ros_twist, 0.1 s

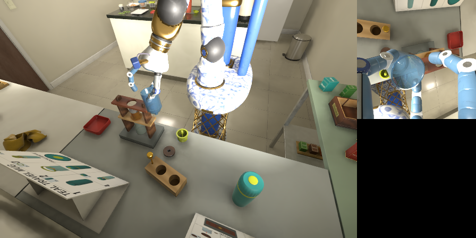R 444 -139 354, 29 -36 -89, -63 -77 10, 56, tips 0 -39 147, 27 15 145, -33 20 147. Base. Camera 799 148 679, -62 -29 -73, -37 93 -5

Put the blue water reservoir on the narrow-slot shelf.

twist: {linear: {x: -0.077, y: -0.214, z: 0.051}, angular: {x: -0.29, y: -0.03, z: 0.09}}
gripper: {position: 0.041}
thumb: {thumb_x: 0.000, thumb_y: 0.000, thumb_z: 0.000}
index: {index_x: 0.000, index_y: 0.000, index_z: 0.000}
middle: {middle_x: 0.000, middle_y: 0.000, middle_z: 0.000}
cmd_vel: {linear: {x: 0.000, y: 0.000}, angular: {z: 0.00}}
